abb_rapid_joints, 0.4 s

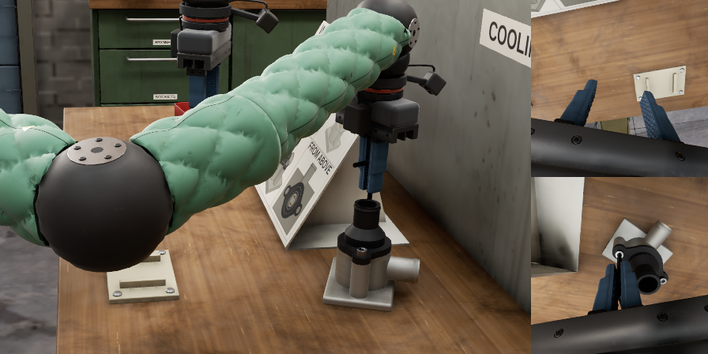R joints 85 55 -76 99 88 -101 -158, 803 -354 136, 0 0 -100, 36 -93 0, 6. L joints 107 8 -92 103 -74 86 67, 599 -220 204, 0 0 -100, -45 -89 0, 56. Torso joints 579. Base. Camera 367 -1386 543, 25 90 -34, 97 -26 4
T_ROB_R: MoveAbsJ [85.2,54.6,-75.5,98.8,88.5,-100.7,-157.6], vmax, fine, tool0;
T_ROB_R: g_MoveTo 5.6;
T_ROB_L: MoveAbsJ [107.3,8.5,-92.2,103.3,-73.6,86.1,67.4], vmax, fine, tool0;
T_ROB_L: g_MoveTo 56.0;
Set_torso [579.4];
Set_base [0.0,0.0,0.0];

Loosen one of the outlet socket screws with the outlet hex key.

T_ROB_R: MoveAbsJ [87.7,54.6,-76.8,98.7,89.8,-101.0,-144.8], vmax, fine, tool0;
T_ROB_R: g_MoveTo 0.0;
T_ROB_L: MoveAbsJ [107.8,8.5,-91.8,103.1,-73.1,86.6,67.3], vmax, fine, tool0;
Set_torso [570.9];
